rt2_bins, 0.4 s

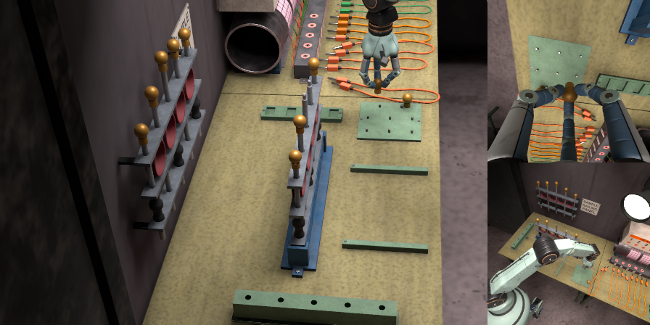R 430 -409 138, 0 -1 -100, 93 -36 1, 18, tips 0 -15 146, 16 10 146, -15 9 146. Base. Camera 385 1378 1319, 18 -76 -63, -98 -17 -8

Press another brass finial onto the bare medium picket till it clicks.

0 147 184 175 129 128 147 248 128 128 128 128 128 128 128 128 128 128 128 128
